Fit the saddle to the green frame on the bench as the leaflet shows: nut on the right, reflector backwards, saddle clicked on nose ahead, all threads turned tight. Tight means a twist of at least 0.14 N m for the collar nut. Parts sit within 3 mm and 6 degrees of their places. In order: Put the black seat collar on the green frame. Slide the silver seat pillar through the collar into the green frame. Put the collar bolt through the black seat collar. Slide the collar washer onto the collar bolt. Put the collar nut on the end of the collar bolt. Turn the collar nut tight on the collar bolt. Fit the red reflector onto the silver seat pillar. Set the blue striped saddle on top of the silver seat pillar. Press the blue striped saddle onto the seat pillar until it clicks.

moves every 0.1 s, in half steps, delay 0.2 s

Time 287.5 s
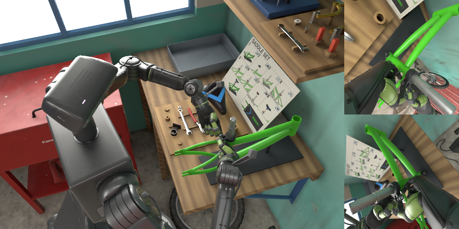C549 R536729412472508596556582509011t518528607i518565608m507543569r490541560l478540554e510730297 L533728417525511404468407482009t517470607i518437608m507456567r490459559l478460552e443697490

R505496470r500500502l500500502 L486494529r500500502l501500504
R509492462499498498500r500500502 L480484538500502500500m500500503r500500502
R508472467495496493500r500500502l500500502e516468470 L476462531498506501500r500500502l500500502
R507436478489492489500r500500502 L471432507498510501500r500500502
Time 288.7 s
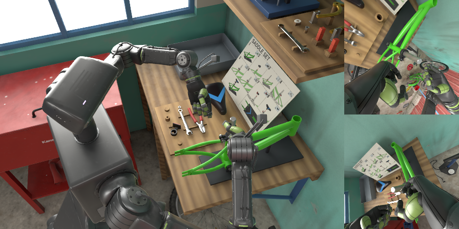C549 R539694405463533587571570503011t518528606i518565608m507543574r490540566l479539560e530706303 L519695418508511401469406487009t517470606i518436608m507456574r490460566l478461559e439682495

R500470556483488483500 L486462491
R501486553488490485500 L494482496
R501494540492494490500
R498498518
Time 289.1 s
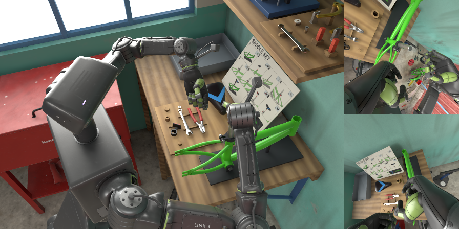C549 R540681416460552575581559502011t518528606i518565608m507543574r490540566l479539560e538690323 L514681415501510401469406490009t517470606i518436607m507456574r490460566l478461559e441676494

hold
hold
hold
hold
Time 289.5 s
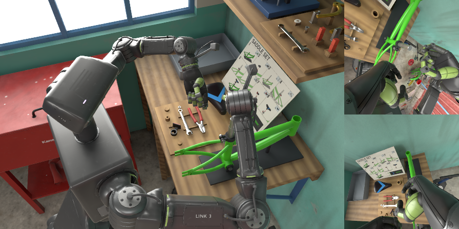C549 R540681420460555573582557502011t518528606i518565608m507543574r490540566l479539560e538689326 L514681415501510401469406490009t517470606i518436608m507456574r490460566l478461559e441676494

hold
L497498499 B500502508
B501505522
B502508538
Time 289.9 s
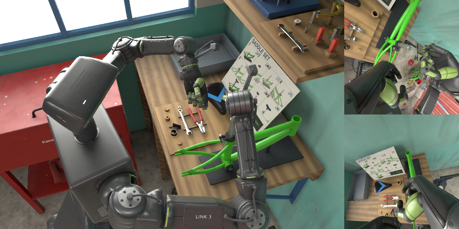C549 R540681420460555573582557502011t518528606i518565608m507543574r490540566l479539560e538689326 L514681415501510401469406490009t517470606i518436608m507456574r490460566l478461559e441676494

B503512551
B503514561
B503516567
B502516568
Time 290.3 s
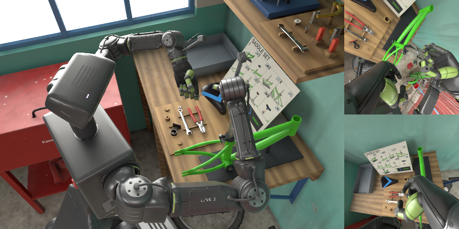C549 R532681437451555568581557512011t518528606i518565608m507543574r490540566l479539560e541689341 L506681429513510401470406486009t517470606i518436608m507456574r490460566l478461559e427676498

B502515565
B502513559
B502510547
B502507533
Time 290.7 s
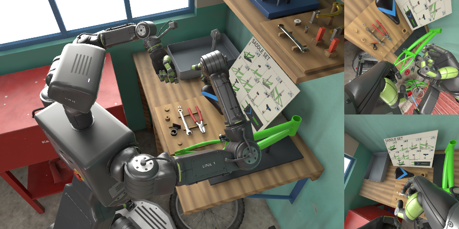C549 R510681467438555555577557530011t518528606i518565608m507543574r490540566l479539560e541689378 L487681453535510407474406480009t517470606i518436608m507456574r490460566l478461559e392676502

B501504516
hold
hold
hold
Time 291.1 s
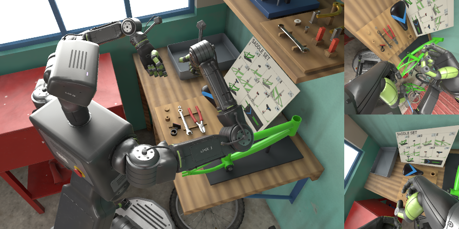C549 R504681474434555551575557535011t518528606i518565608m507543574r490540566l479539560e540689387 L481681459541510409475406478009t517470606i518436608m507456574r490460566l478461559e383676502

hold
hold
hold
hold
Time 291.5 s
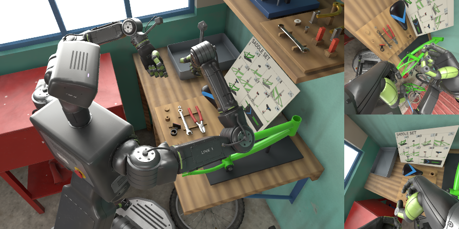C549 R504681474434555551575557535011t518528606i518565608m507543574r490540566l479539560e540689387 L482681459541510409475406478009t517470606i518436608m507456574r490460566l478461559e383676502

hold
R499502496i500501499 L494498496
R498522494497496493500 L473498491
R498548494494492485500 L446498487500502500500
R497574493494488479500 L420498482500504500500
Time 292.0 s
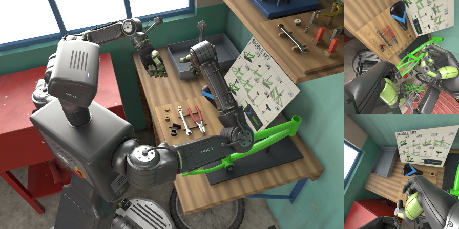C549 R504682474435556551575556535011t518528606i518565608m507543574r490540566l479539560e540690387 L481681459541510409475406478009t517470606i518436608m507456574r490460566l478461559e381677502

R495592493492486475500 L406498479500506500500
R493602498491484471500 L417498481
R491602505490484469500 L443498486501504502500
R492604512488484468500 L471498492
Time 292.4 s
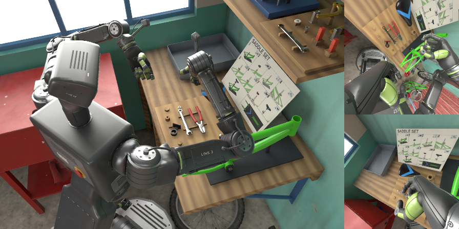C549 R503700472440569541580545539011t518528606i518566607m507543574r490540566l479539560e539697384 L463680455539510408475406479009t517470606i518436608m507456574r490460566l478461559e365678500

R491600516488484468500
R487592522490484468500e482514526 L501500497
R483590528490484468500e479512534
R481582535490482468500e471512546
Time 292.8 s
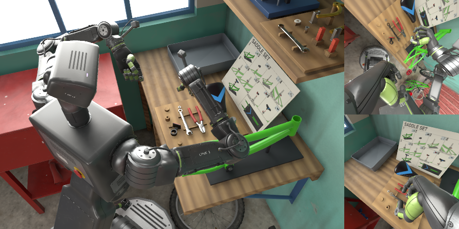C549 R502721474452583529583532546011t518528606i518566607m507543574r490540566l479539560e537701386 L458680454537510408475405479009t517470606i518436607m507456574r490460566l478461559e362678499

R478580543490482468500e465512552
R476576550490484469500
R477576556490484469500
R475576561490484469500
